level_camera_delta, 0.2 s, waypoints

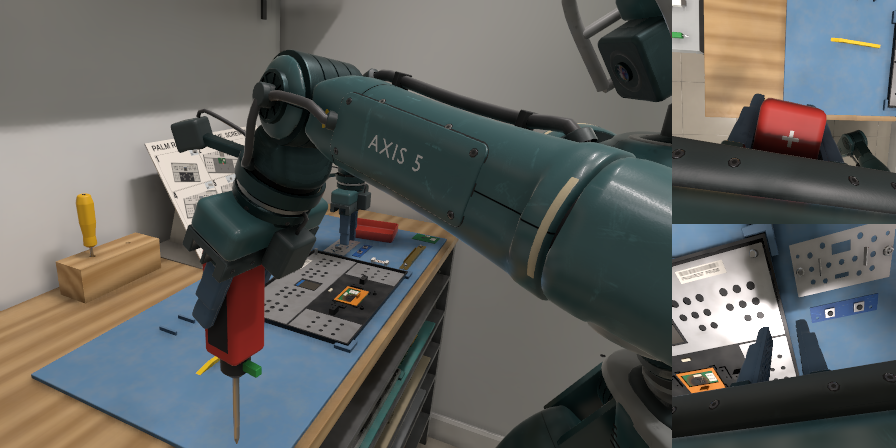R 47 390 1027, 0 100 0, 43 0 90, 26. L -89 216 389, -36 90 25, 58 0 82, 42. Base. Camera 458, 2 33 94, 100 -5 0

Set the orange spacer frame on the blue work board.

R506499435499500500500 L500499500500500500490 B500500500
